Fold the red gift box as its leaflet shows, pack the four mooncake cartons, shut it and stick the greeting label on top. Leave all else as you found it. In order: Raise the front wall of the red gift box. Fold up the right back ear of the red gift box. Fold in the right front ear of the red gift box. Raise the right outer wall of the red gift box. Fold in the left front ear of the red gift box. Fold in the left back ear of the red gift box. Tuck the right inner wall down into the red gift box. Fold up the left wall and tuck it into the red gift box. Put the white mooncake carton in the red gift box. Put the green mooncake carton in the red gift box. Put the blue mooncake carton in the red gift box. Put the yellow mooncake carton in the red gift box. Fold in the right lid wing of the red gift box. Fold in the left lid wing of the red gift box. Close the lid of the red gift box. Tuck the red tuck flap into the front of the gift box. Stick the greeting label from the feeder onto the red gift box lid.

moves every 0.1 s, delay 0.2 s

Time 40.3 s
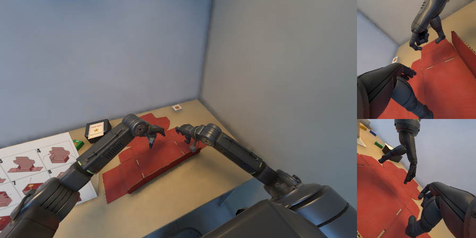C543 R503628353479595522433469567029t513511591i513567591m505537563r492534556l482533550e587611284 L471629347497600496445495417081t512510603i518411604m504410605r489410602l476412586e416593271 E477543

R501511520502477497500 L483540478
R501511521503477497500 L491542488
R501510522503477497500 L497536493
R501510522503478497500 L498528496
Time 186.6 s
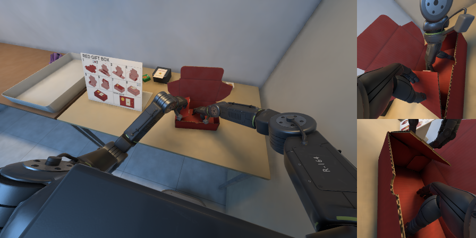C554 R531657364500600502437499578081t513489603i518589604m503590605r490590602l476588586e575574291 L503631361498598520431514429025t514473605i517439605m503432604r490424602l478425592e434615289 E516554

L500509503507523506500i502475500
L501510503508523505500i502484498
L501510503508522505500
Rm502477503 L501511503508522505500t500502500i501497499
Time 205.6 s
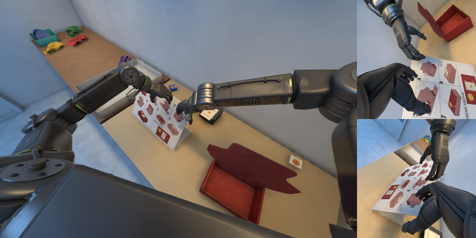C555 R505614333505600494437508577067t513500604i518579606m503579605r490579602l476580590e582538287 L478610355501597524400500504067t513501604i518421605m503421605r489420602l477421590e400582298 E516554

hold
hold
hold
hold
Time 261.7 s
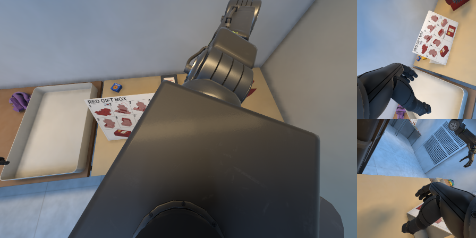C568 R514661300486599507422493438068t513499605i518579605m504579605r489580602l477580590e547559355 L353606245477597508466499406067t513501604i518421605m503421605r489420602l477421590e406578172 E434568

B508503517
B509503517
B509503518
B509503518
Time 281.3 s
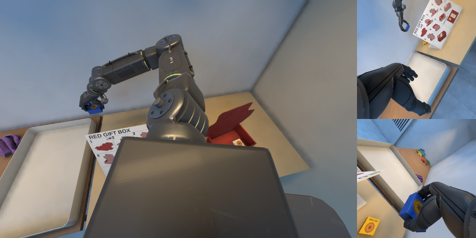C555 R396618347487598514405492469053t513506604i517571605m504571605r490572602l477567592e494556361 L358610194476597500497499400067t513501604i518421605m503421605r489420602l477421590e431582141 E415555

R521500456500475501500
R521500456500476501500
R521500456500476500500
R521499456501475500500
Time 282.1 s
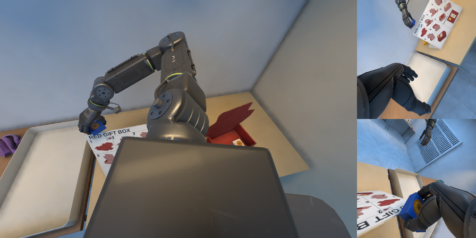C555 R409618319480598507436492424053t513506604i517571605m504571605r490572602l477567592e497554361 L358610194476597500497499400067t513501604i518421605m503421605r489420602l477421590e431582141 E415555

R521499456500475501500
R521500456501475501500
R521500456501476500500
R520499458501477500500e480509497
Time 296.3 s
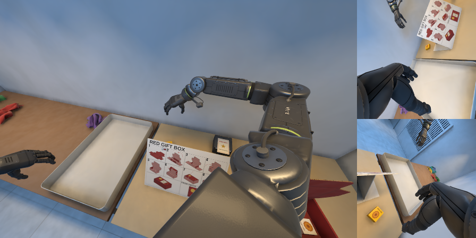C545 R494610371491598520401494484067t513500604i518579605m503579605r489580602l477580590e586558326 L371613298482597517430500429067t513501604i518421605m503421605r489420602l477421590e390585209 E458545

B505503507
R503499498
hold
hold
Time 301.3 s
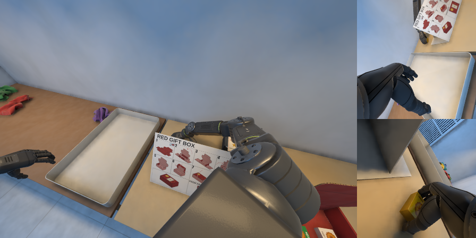C545 R495682371490598520401493486067t513500604i518579605m503579605r489580602l477580590e562594327 L370613298482597517430499429067t513501604i518421605m503421605r489420602l477421590e387585209 E458545

Rt500506500i500495500m500495500r500495500l500497501
hold
Rt500506500i500495500m500495500r500495500
Rt500506500i500495500m500495500r500495500l500495501
Rt500505500i500495500m500495500r500495500l500492501
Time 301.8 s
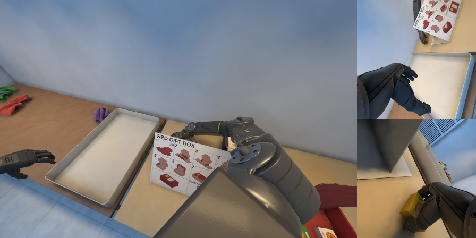C545 R495682371491598520401493486058t513504604i518575605m503575605r489575602l477577591e562594327 L370613298482597517430499429067t513501604i518421605m503421605r489420602l477421590e387585209 E458545

Rt500502500i500499500m500500499r500495500l500494501
Rt500510500i499496500m500499499r500499500
Rt500519499i499492500m500497500r500499500
Rt501524497i499489500m500495500r500498500
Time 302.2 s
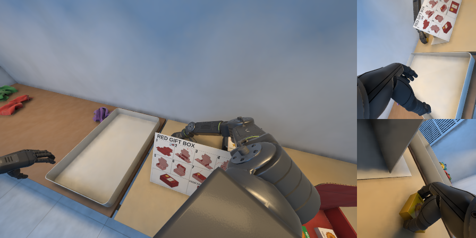C545 R495682371491598520401493486056t513505604i518573605m503573605r489571602l477570592e562594327 L370613298482597517430499429067t513501604i518421605m503421605r489420602l477421590e387585209 E458545

Rm500494500
Rt501522497i500487499m500493499l500499500
hold
hold
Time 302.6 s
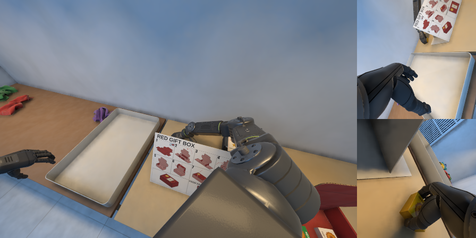C545 R495682371491598520401493486053t513508604i517573605m503573605r489573602l477570592e562594327 L370613298482597517430499429067t513501604i518421605m503421605r489420602l477421590e387585209 E458545

R500478499t500522497e508482507
R500457499e518466511
R501439499e524455513
R501434498e524454510
R501432498e523456506
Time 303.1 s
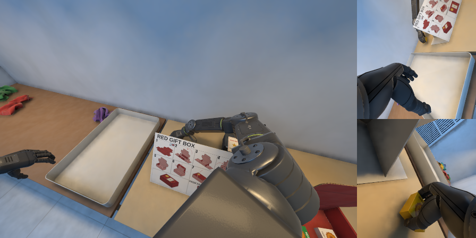C545 R495675371491598520401493486053t513508605i517573605m503573605r489572602l477569592e564589328 L370613298482597517430499429067t513501604i518421605m503421605r489420602l477421590e387585209 E458545

R501431499e521459503
R500431499
R500431499
R500431499
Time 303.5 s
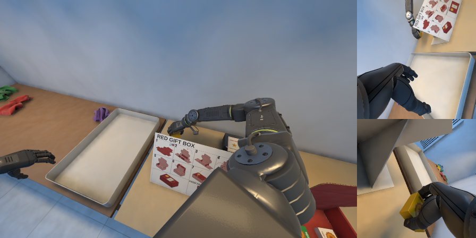C545 R495653371491598520401493486053t513508605i517573605m503573605r489572602l477569592e572574331 L370613298482597517430499429067t513501604i518421605m503421605r489420602l477421590e387585209 E458545

R500431499
R500431498
R498432497
R490437490500495500500
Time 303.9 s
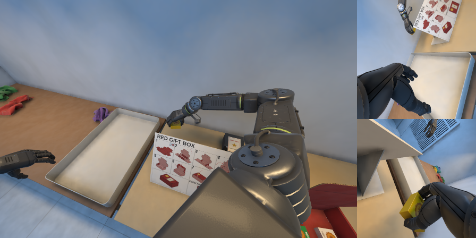C545 R495631371491598520401493486053t513508605i517573605m503573605r489572602l477569592e579564330 L370613298482597517430499429067t513501604i518421605m503421605r489420602l477421590e387585209 E458545

R479444481500490500500
R466458471500484500500t499522497
R456472462500479500500
R450482457500476500500e467510520
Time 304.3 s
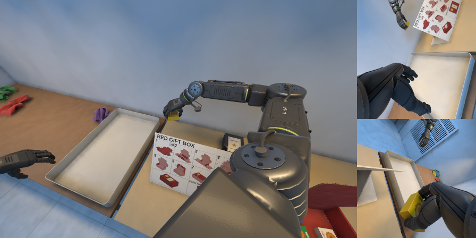C545 R491612368489598519402493480053t513508605i517573605m503573605r489572602l477569592e581559329 L370613298482597517430499429067t513501604i518421605m503421605r489420602l477421590e387585209 E458545

R448487455500475500500
R447488454500474501500
R447489453500474501500
R447489453499474501500
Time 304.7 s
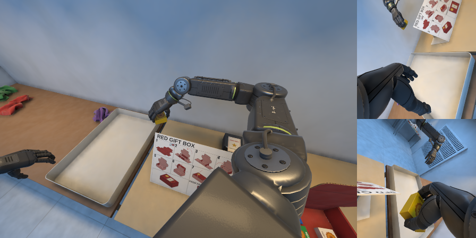C545 R475606354485598516411494455053t512507605i517573605m503573605r489572602l477569592e572562334 L370613298482597517430499429067t513501604i518421605m503421605r489420602l477421590e387585209 E458545

R447489454500475500500
R447489454500475500500
R447489454500475500500e434506510
R447489454500475501500e431503506
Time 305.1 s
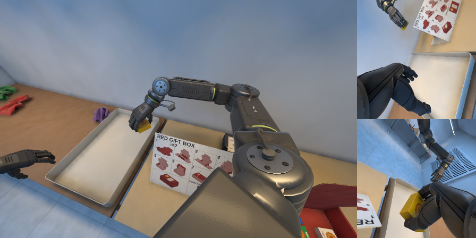C545 R457603340481598511427493432053t512507605i517573605m503573605r489572602l477569592e556566340 L370613298482597517430499429067t513501604i518421605m503421605r489420602l477421590e387585209 E458545

R450490456500476501500e433500502
R465492467500482501500e450501499
R481495481
hold
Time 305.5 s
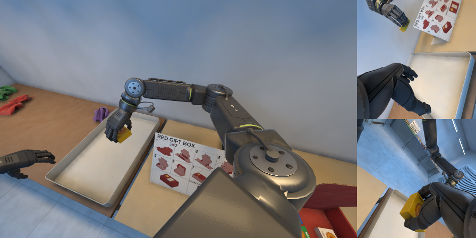C545 R440599326479598505449493414053t512507605i517573605m503573605r489572602l477569592e535568343 L370613298482597517430499429067t513501604i518421605m503421605r489420602l477421590e388585209 E458545

hold
hold
hold
hold
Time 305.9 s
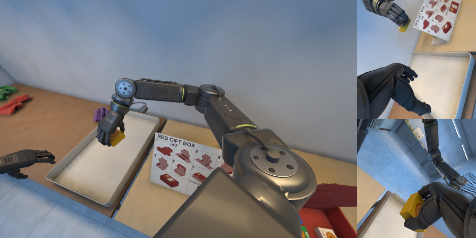C545 R437599322478598503454493411053t512507605i517573605m503573605r489572602l477569592e528568343 L370613298482597517430499429067t513501604i518421605m503421605r489420602l477421590e388585209 E458545

hold
B498498496
B495494488
B491490479
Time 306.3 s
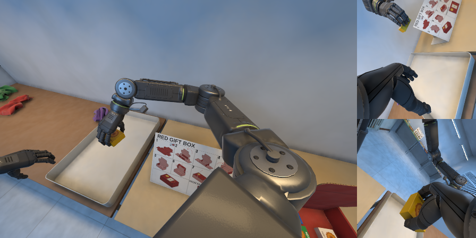C545 R437599323478598503454493412053t512507605i517573605m503573605r489572602l477569592e528568343 L370613298482597517430499429067t513501604i518421605m503421605r489420602l477421590e388585209 E458545

B487487471
B483483463
B480479456
B477476449
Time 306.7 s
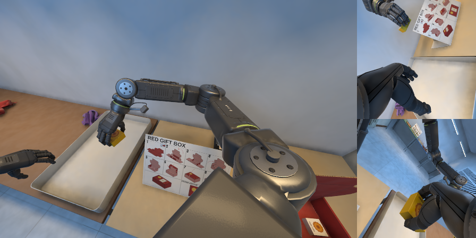C545 R438599322478598504454493412053t512507605i517573605m503573605r489572602l477569592e526568343 L371613298482597517430500429067t513501604i518421605m503421605r489420602l477421590e387585207 E458545

B474474442
B471472436
B468469431
B466467427
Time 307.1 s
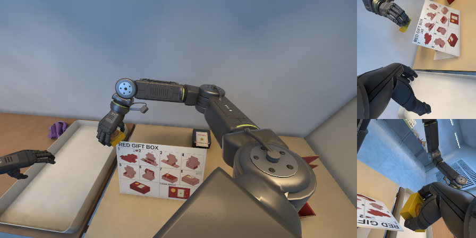C545 R437599322478598503454493412053t512507605i517573605m503573605r489572602l477569592e524568343 L370613298483597517430500429067t513501604i518421605m503421605r489420602l477421590e386585206 E458545

B464466423
B463465421
B462464419
B462464418
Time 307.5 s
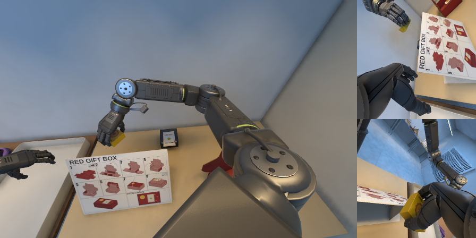C546 R437599322478598503454493412053t512507605i517573605m503573605r489572602l477569592e522568343 L370613297482597516430499429067t513501604i518421605m503421605r489420602l477421590e385585204 E458545

B462464418
Rt501522497i501488500 B462465420
B463465422
B465466424
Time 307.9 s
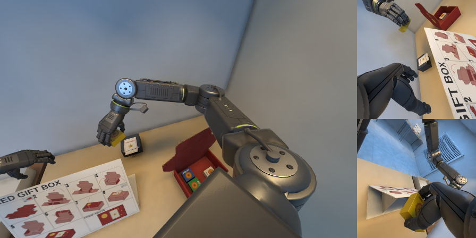C546 R437599322478598503454493412053t512507605i517573605m503573605r489572602l477569592e522568343 L370613297482597516430499429067t513501604i518421605m503421605r489420602l477421590e385585205 E458545

B467468428
B469470433
B472472438
B475475444
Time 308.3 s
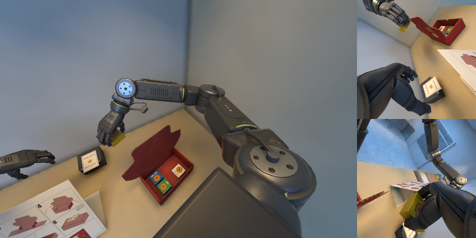C546 R437599322478597503454493412053t513507605i518573605m503573605r489573602l477569592e522568342 L370613298482597516430499429067t513501604i518421605m503421605r489420602l477421590e385585205 E458545

B477478450
B481481458
B485484466
B488487474
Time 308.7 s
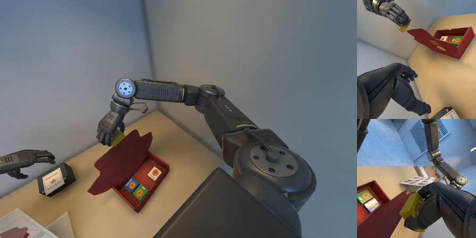C545 R437599322478597503454493412053t513507605i518573605m503573605r489573602l477569592e524568343 L370613298482597516430499429067t513501604i518421605m503421605r489420602l477421590e386585207 E458545

B492491482
B496496490
hold
hold
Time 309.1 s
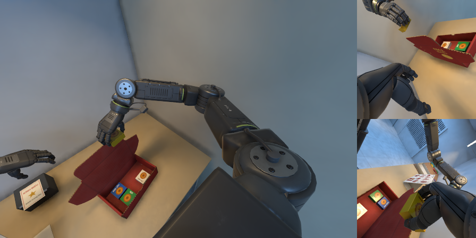C545 R437599323478597503454493412053t513507605i518573605m503573605r489573602l477569592e526568342 L370613298482597516430499429067t513501604i518421605m503421605r489420602l477421590e386585209 E458545

hold
hold
hold
R511502481
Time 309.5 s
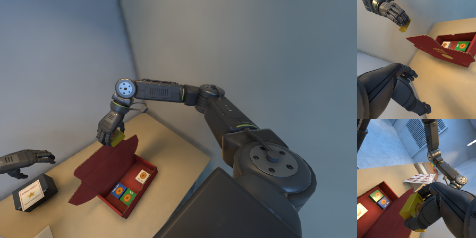C545 R437599323478598504454493412053t513507605i518573605m503573605r489573602l477569592e529568343 L370613298482597517430500429067t513501604i518421605m503421605r489420602l477421590e388585209 E458545

R517506462t502522497i499488499m500494500
R517519450
R513531448
R506544452
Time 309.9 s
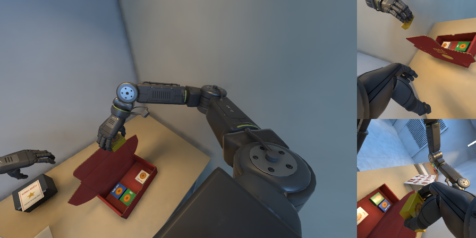C545 R440600316478598504454493412053t513507605i518573605m503573605r489572602l477569592e530569342 L370613298482597517430499429067t513501604i518421605m503421605r489420602l477421590e388585209 E458545

R500553458e493524493
R497559470
R495563482
R495563499
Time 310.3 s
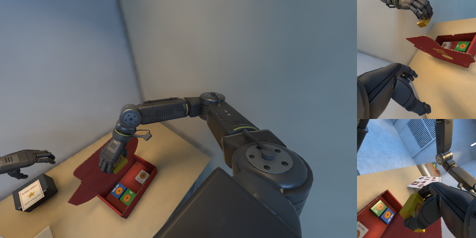C545 R441615301478598504454493412053t514507605i518573605m503573606r489572602l477569592e531575341 L370613298482597517430499429067t513501604i518421605m503421605r489420602l477421590e388585209 E458545

R495562515
R496558530
R497556540501501500500t499522497
R497553545
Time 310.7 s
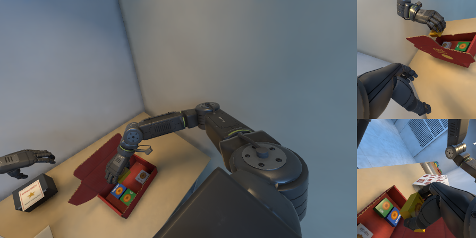C545 R439635301478598503454493411053t514507605i518573605m503573606r489572602l477569592e529584338 L370613298482597517430499429067t513501604i518421605m503421605r489420602l477421590e388585209 E458545

R497552545
R498552538e486518487
R499551528e483519486
R500550517e483520484
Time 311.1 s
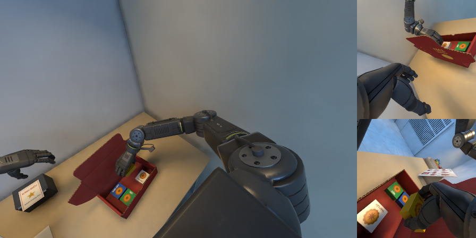C545 R438653315479598503454493412053t513507605i518573605m503573606r489572602l477569592e527591334 L370613298482597517430499429067t513501604i518421605m503421605r489420602l477421590e388585209 E458545

R501549509e483521482
R501546504e483520481
R501542501e483518481
R501533499
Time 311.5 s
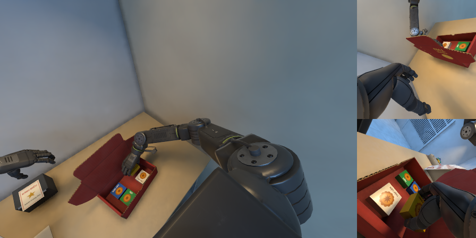C545 R437669321479598503453493412053t513507605i518573605m503573606r489572602l477569592e522598329 L370613298482597517430499429067t513501604i518421605m503421605r489420602l477421590e388585209 E458545

R501524499
R501514499
hold
hold
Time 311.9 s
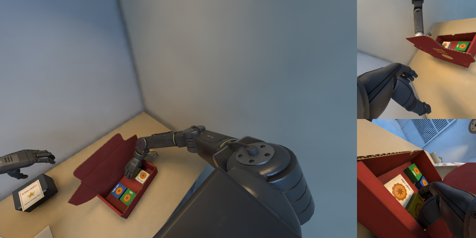C545 R437680321479598504453493412053t513507605i518573605m503573606r489572602l477569592e518603324 L370613298482597517430499429067t513501604i518421605m503421605r489420602l477421590e388585209 E458545

hold
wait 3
R502499501
hold
hold
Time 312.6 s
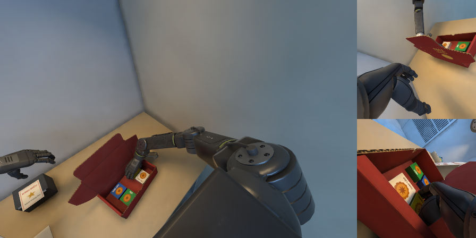C545 R437681321479598504453493412053t513507605i518573605m503573606r489572602l477569592e517604323 L370613298482597517430499429067t513501604i518421605m503421605r489420602l477421590e388585209 E458545

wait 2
Rt500511499i500494500m500497500r500498500
Rt501500500i500499500m500499500r500499500
Rt500499500i500501500m500501500r500501500l500501500
Rt500499500i500502500m500502500r500502500l500502500
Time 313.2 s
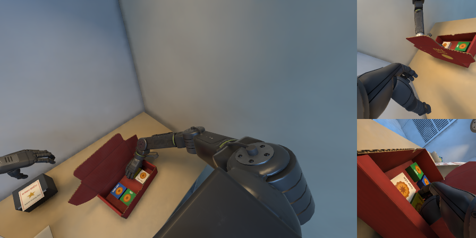C545 R437681321479598504453493412053t513507605i518573605m503573606r489573602l477569592e517604323 L370613298482597517430499429067t513501604i518421605m503421605r489420602l477421590e388585209 E458545

Rt500499500i500503500m500503500r500503500l500503500
Rt500498500i500503500m500503500r500504500l500503500
Rt500494500i500505500m500505500r500505500l500508498
Rt500495500i500503500m500503500
hold
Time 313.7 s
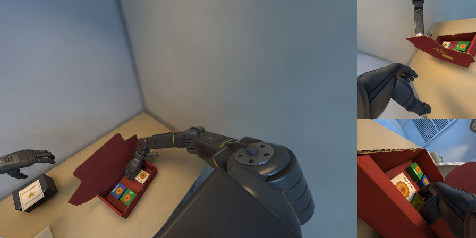C545 R437681321479598504453493412060t513504604i518577605m503576606r489576602l477573592e517603323 L370613298482597517430499429067t513501604i518421605m503421605r489420602l477421590e388585209 E458545

hold
Rl500501500
hold
Rl500501500
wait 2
E508502
E532506
E565513
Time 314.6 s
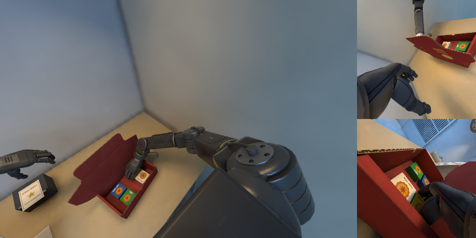C545 R437681321479598504453493412067t513499604i518579605m503579606r489579602l477580590e517604323 L370613298482597517430499429067t513501604i518421605m503421605r489420602l477421590e388585209 E458545

E594518
E609521
E604520
E580516
